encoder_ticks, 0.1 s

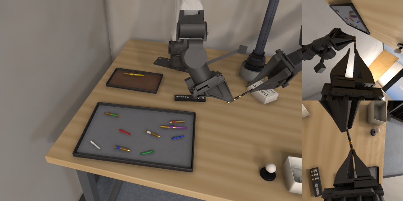R joints 26 2 119 33 61 90, 330 -35 913, 13 60 -79, 81 39 44, 6. L joints 51 -25 150 -18 96 29, 289 14 941, 68 -67 -30, 52 73 -44, 16. Camera 958 11 1398, -69 -33 -64, -43 90 0
2340,2071,3401,2425,2740,3069,6,2626,1768,3755,1846,3140,2382,16

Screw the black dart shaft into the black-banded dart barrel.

2340,2071,3401,2425,2739,3069,1,2626,1768,3755,1875,3190,2636,16
